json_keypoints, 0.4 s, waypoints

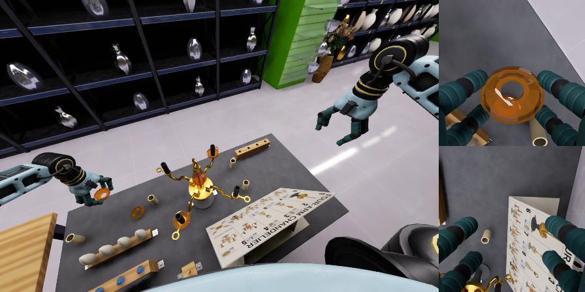R 399 -431 400, 0 0 -100, -94 -34 0, 58, tips 18 -37 131, 19 37 131, -19 37 131, -19 -37 131. L 445 419 147, 0 0 -100, 91 -41 0, 42, tips 18 30 131, 19 -29 131, -19 -29 131, -19 29 131. Base. Head -10 50. Camera 129 -13 736, 63 -11 -77, -17 -98 0
{"right": {"points": [398.9, -431.7, 520.3, 436.0, -418.0, 400.4, 362.5, -444.5, 400.1], "thumb": [18.3, -37.4, 130.8], "index": [18.6, 36.9, 131.1], "middle": [-18.6, 37.5, 131.2], "ring": [-18.6, -36.9, 130.8]}, "left": {"points": [444.5, 419.6, 267.0, 473.0, 406.3, 147.1, 416.1, 431.8, 146.9], "thumb": [18.4, 29.6, 130.8], "index": [18.6, -28.9, 131.0], "middle": [-18.6, -28.5, 130.8], "ring": [-18.6, 29.4, 131.0]}, "base": [0.0, 0.0, 0.000], "head": [-0.174, 0.874]}

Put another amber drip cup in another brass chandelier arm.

{"right": {"points": [398.9, -432.1, 520.2, 436.2, -418.3, 400.4, 362.4, -444.8, 400.0], "thumb": [18.3, -37.5, 130.8], "middle": [-18.6, 38.2, 131.2], "ring": [-18.6, -37.5, 130.8]}, "left": {"points": [464.9, 285.6, 358.7, 485.6, 274.4, 238.7, 442.4, 293.8, 238.8], "thumb": [18.2, 22.2, 129.4], "index": [18.6, -15.0, 127.5], "middle": [-18.6, -15.8, 127.2], "ring": [-18.6, 16.0, 127.6]}}
